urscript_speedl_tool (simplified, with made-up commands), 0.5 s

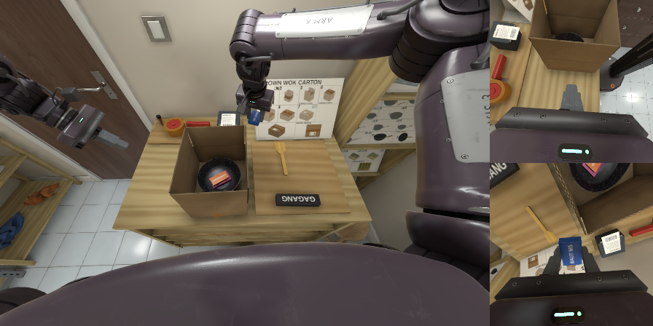R 40 405 476, 8 97 23, -94 0 33, 39. L -373 385 322, 58 82 2, 3 0 -100, 0. Base. Head -6 56. Camera 1490, 0 83 56, 100 0 0

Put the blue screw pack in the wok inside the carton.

right: speedl(in_tool([0.204, 0.116, -0.051, -0.01, 0.00, -0.04]), a=5)
right: rq_move(189)
left: speedl(in_tool([0.000, 0.000, 0.000, 0.00, 0.00, 0.00]), a=5)
left: rq_move(255)
set_base([0.000, 0.000, 0.000])
set_head([0.00, 0.00])
